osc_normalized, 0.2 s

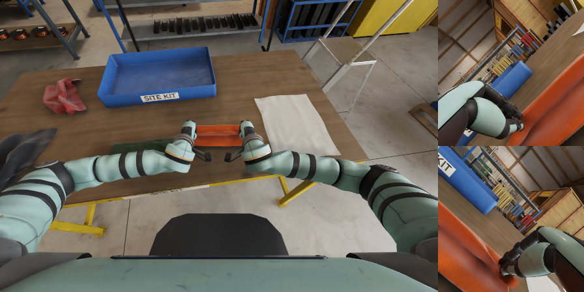R 468 -87 41, 45 3 -89, 90 -1 45, 0, tips 11 36 105, 19 42 106, 1 42 105. L 468 94 40, 44 -3 -90, -90 -2 -44, 0, tips 13 -32 105, 18 -42 105, 3 -40 105. Base. Head 0 55. Camera 99 0 556, 52 0 -86, 0 -100 0

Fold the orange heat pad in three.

[-0.015, 0.001, -0.023, 0.002, -0.011, -0.006, 1.00, 0.000, 0.000, 0.000, 0.000, 0.000, 0.000, 0.000, 0.000, 0.000, -0.016, -0.002, -0.024, -0.001, -0.008, -0.001, 1.00, 0.000, 0.000, 0.000, 0.000, 0.000, 0.000, 0.000, 0.000, 0.000, 0.000, 0.000, 0.000, 0.000, 0.000]
